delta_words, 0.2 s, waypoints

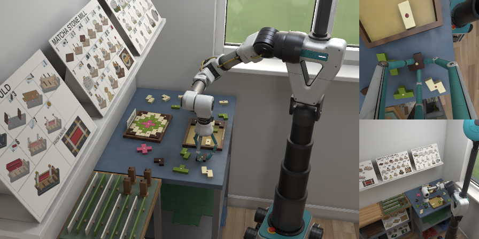R 107 1303 1652, 0 100 0, 55 0 -83, 27, tips 0 -21 199, 17 10 199, -17 10 199. Base. Camera 2198, 0 55 83, 100 0 0

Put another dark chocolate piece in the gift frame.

R right 3 up 23 away 3 tipaway 0 close 15t500503499i497499499m504498499 B500500501
